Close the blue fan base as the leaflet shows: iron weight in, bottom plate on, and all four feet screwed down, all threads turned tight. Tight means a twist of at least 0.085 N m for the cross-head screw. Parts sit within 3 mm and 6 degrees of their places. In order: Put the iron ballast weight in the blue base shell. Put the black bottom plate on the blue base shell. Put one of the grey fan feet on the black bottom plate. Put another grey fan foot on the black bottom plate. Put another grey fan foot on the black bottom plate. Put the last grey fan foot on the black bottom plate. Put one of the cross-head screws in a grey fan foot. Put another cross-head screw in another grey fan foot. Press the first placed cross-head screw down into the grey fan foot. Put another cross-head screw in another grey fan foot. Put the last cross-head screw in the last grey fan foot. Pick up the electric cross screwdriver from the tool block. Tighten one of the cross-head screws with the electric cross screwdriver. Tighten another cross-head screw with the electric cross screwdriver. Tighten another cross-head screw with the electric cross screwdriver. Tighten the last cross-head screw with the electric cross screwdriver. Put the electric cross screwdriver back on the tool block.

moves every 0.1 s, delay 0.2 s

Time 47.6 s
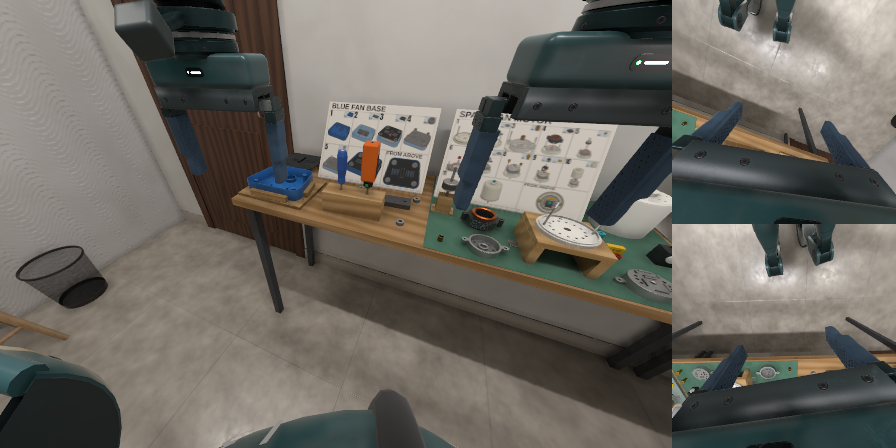C537 R547535295500600500402500520110e606494252 L467538320500600499402501520110e403496286 E512537

hold
R500498500 L500498500
R500492500e500492500 L500492500e500492500
R500484500e500483500 L500484500e500483500
R500477500e500478500 L500477500e500478500
R500474500e499478500 L500474500e501478500
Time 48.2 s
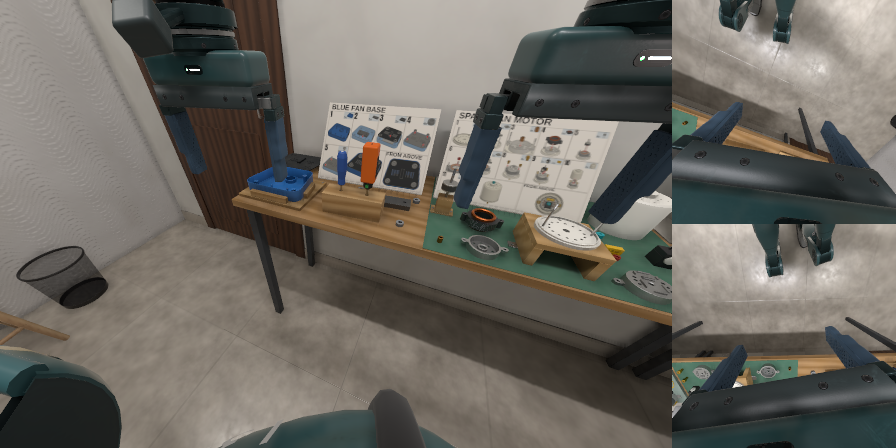C537 R547534295500600500402500520110e606495251 L467538320500600499402501520110e403497285 E512537

R500476500e499479500 L500476500e501479500
R500480500e500480500 L500480500e500480500
R500480500e500479500 L500480500e500479500
R500479500e500479500 L500479500e500479500
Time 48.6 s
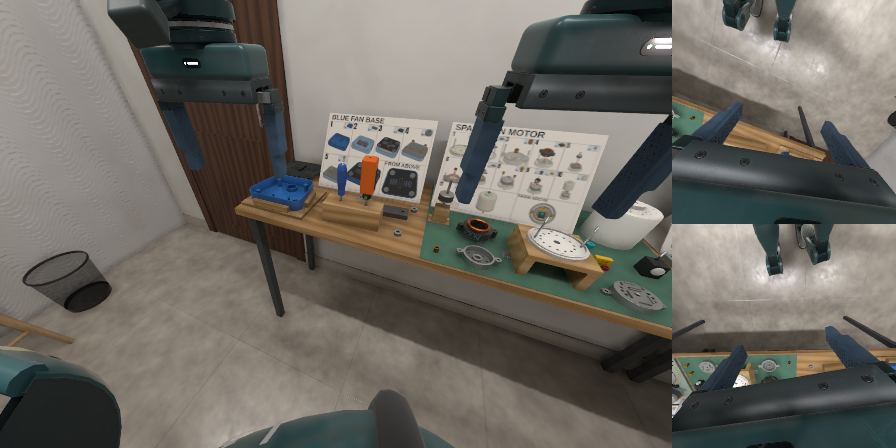C537 R547533295500600500402500520110e606495251 L467536320500600499402501520110e403497285 E512537

R500479500e500479500 L500479500e500479500
R500480500e500479500 L500480500e500479500
R500484500e501480500 L500484500e499480500
R500491500e502486500 L500491500e499486501
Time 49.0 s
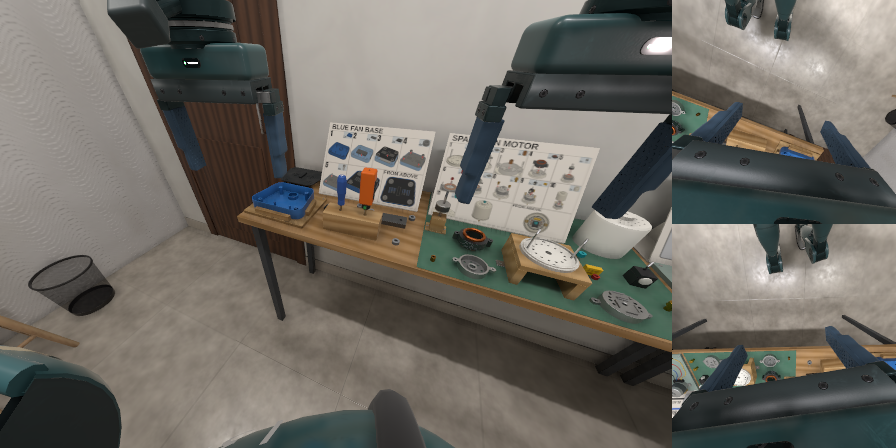C537 R547533295500600500402500520110e606495251 L467536320500600499402501520110e403497285 E512537

hold
hold
hold
hold
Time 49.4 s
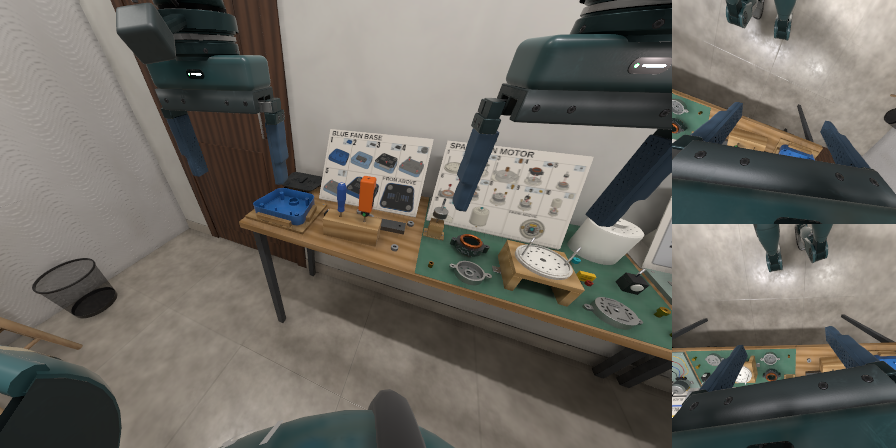C537 R547535295500600500402500520110e606494252 L467539320500600499402500520110e403496286 E512537

hold
B501501500
B505503500
B510507499
B515511498
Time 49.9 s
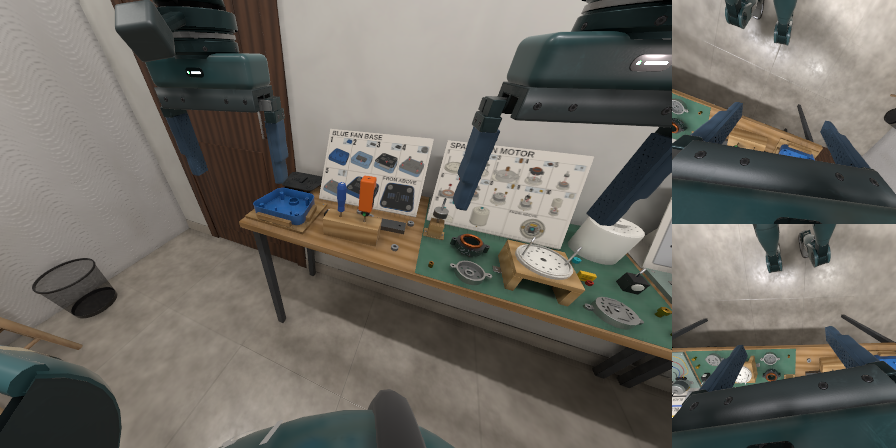C537 R547535295500600500402500520110e606494251 L467538320500600499402500520110e403496286 E512537

B520515498
B524519498
B529522498
B533525497
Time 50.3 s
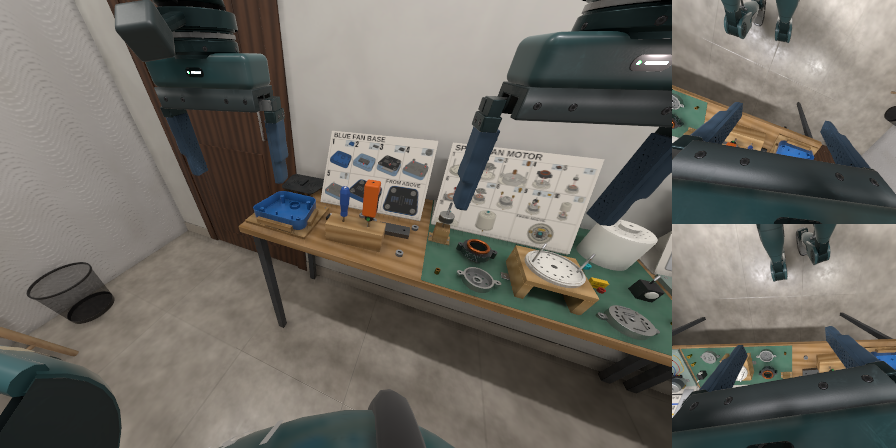C537 R547535295500600500402500520110e607494250 L467538320500600499402500520110e403496284 E512537

B537528497
B540530496
B543532496
B546534496
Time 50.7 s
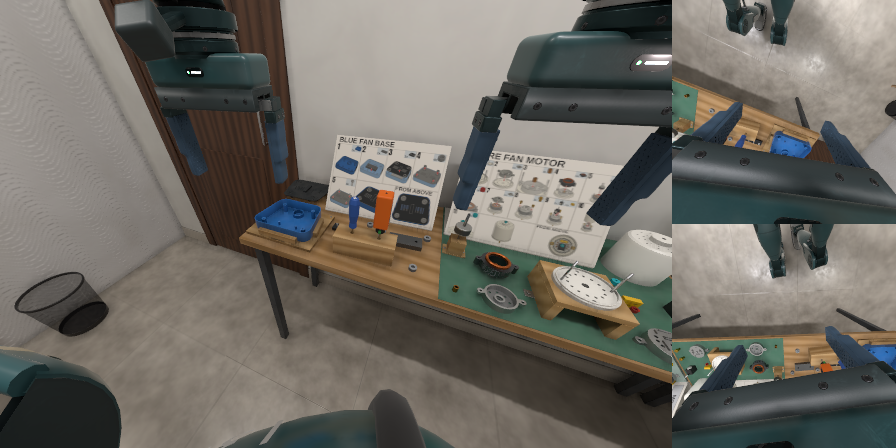C537 R547535295500600500402500520110e607494249 L467538320500600499402500520110e404496283 E512537

B547535496
B549537495
B550538495
B551538496
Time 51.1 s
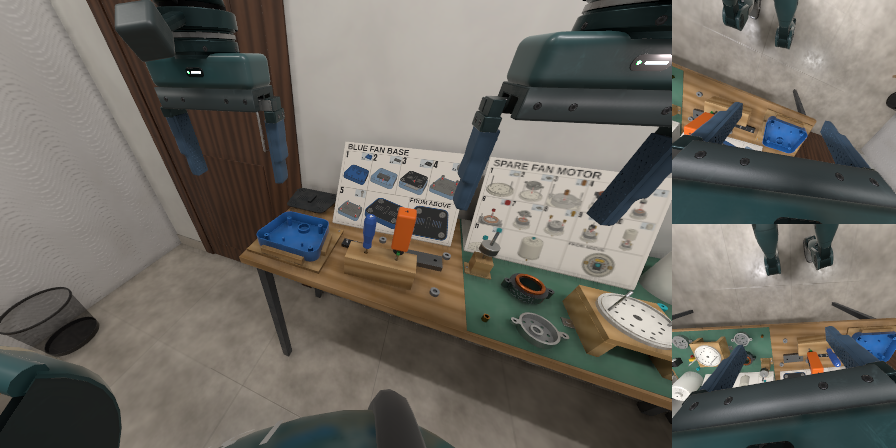C537 R547535295500600500402500520110e607494249 L467538320500600499402500520110e404496282 E512537

B551538496
B550537495
B549537495
B548536496
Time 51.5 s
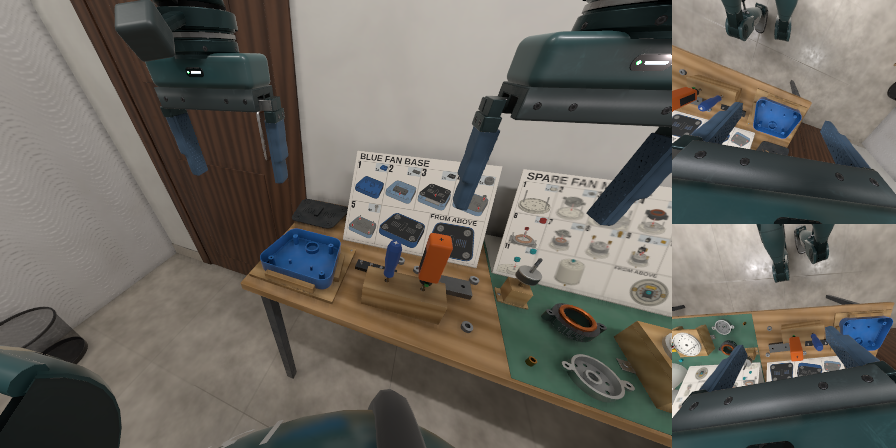C537 R547535295500600500402500520110e607494248 L467538320500600499402501520110e404496282 E512537

B546534496
B543532496
B540530496
B536528497
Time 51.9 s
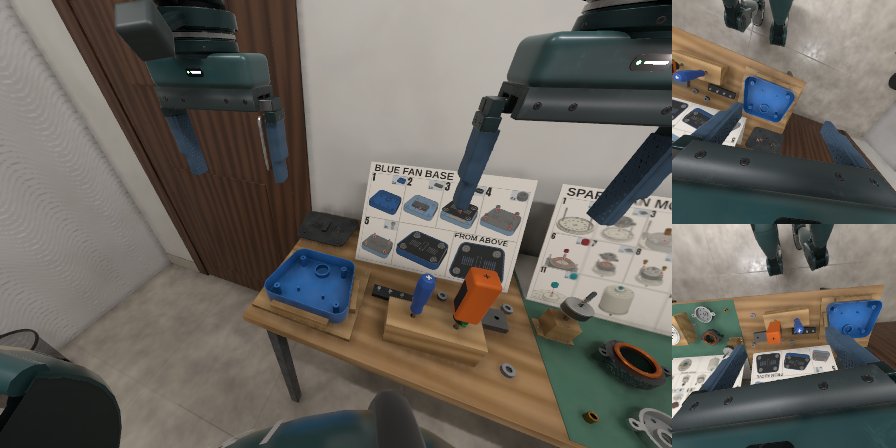C537 R547535295500600500402500520110e607494249 L468538320500600499402501520110e404496282 E512537

B532524497
B528521497
B524518498
B520515499
